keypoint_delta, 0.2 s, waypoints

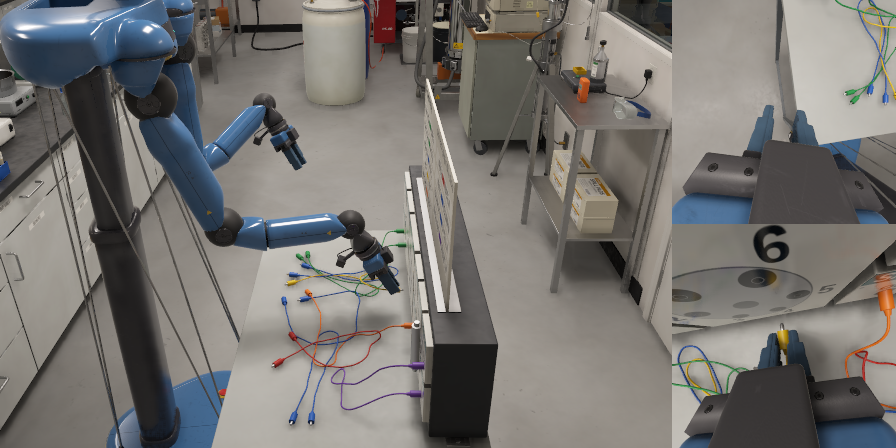R 128 1005 1442, 50 86 -2, -4 0 -100, 14. L -145 872 1974, 47 87 -16, -33 0 -94, 28. Base. Camera 1094, -1 49 87, 100 3 0

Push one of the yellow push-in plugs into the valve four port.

R515500501500500487501499513 L501500500499501500499500500 B501500500
